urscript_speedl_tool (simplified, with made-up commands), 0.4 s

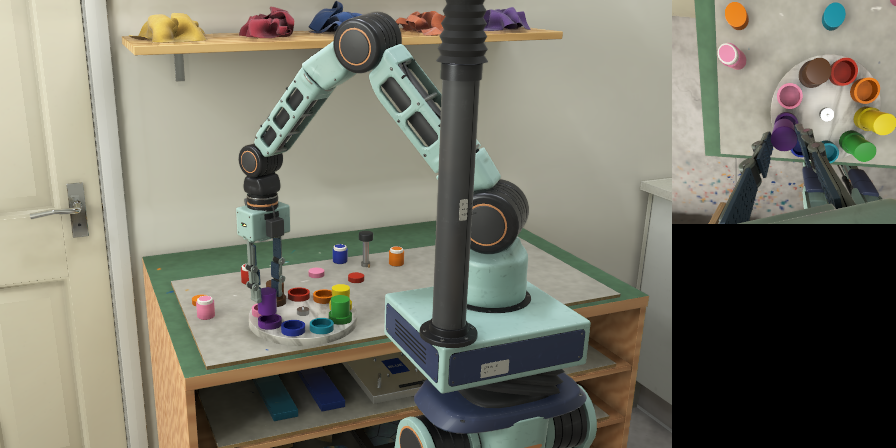R -148 636 1470, 1 100 -1, 77 0 64, 39. Base. Camera 1607, 0 32 95, 100 0 0

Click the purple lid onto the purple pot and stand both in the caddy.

speedl(in_tool([-0.002, 0.011, 0.008, 0.00, 0.00, 0.00]), a=5)
rq_move(207)
set_base([0.000, 0.000, 0.000])
